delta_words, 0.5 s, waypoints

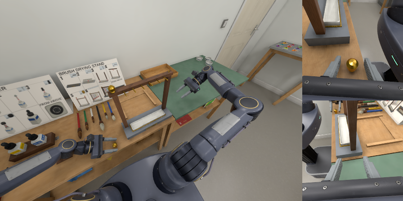R 207 508 508, -74 60 -29, -40 -5 92, 50. L -217 629 198, 79 55 26, 31 0 -95, 55. Base. Camera 1502, 0 75 66, 100 0 0

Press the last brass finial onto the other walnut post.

R right 0 L right 3 down 4 away 1 tipaway 0 close 40 B500500500
